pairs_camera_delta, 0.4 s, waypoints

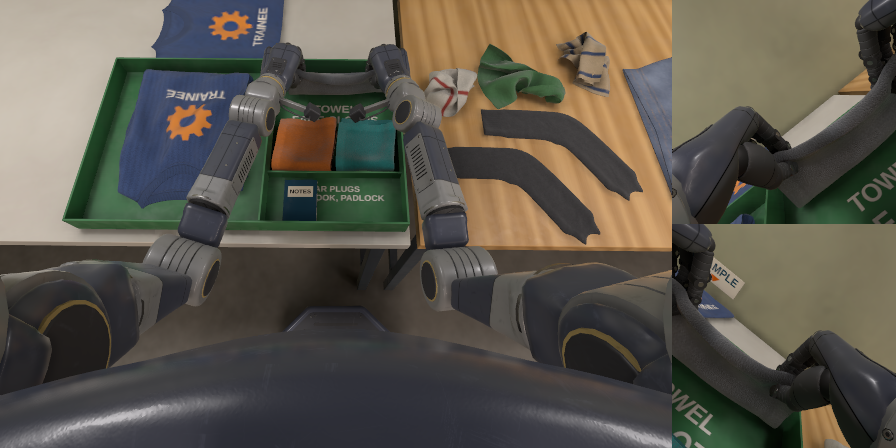R 85 -355 772, -14 -27 95, -19 -94 -29, 3, tips 16 33 126, 23 51 126, 4 51 126, -13 48 122, -27 49 110. L -85 -358 771, 15 -27 95, -20 93 30, 3, tips 16 -32 125, 21 -50 126, 4 -50 126, -12 -47 122, -27 -49 110. Base. Head 0 69. Camera 684, 0 -36 -93

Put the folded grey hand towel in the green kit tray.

R: position x=+0 y=+17 z=+9 rotation rx=-0.5 ry=+0.0 rz=+0.0 grip=-3 thumb thumb_x=+3 thumb_y=+35 thumb_z=-15 index index_x=-4 index_y=-17 index_z=-8 middle middle_x=+1 middle_y=-10 middle_z=-5 ring ring_x=+0 ring_y=+0 ring_z=+0 little little_x=+0 little_y=+0 little_z=+0 | L: position x=+0 y=+18 z=+10 rotation rx=-0.6 ry=+0.0 rz=+0.0 grip=-3 thumb thumb_x=+3 thumb_y=-32 thumb_z=-14 index index_x=-2 index_y=+17 index_z=-8 middle middle_x=+0 middle_y=+10 middle_z=-5 ring ring_x=+0 ring_y=-1 ring_z=+0 little little_x=+0 little_y=+0 little_z=+0 | base forward=+0 left=+0 turn_left=+0.0
